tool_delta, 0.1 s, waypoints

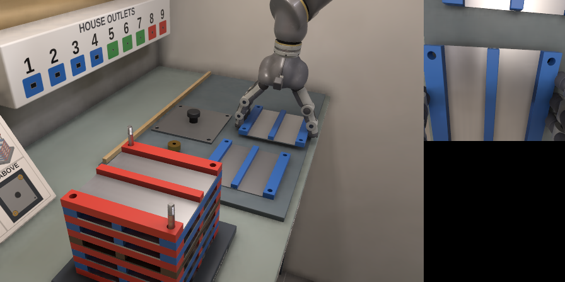R 175 423 817, -2 100 1, -94 -2 35, 152, tips 0 -95 174, 30 83 178, 0 83 178, -30 83 178. Base. Camera 462, 2 51 86, 100 -4 0

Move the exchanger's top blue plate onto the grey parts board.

R500500508499500500489t500504502i500498500m500498500r500498500 B500500499
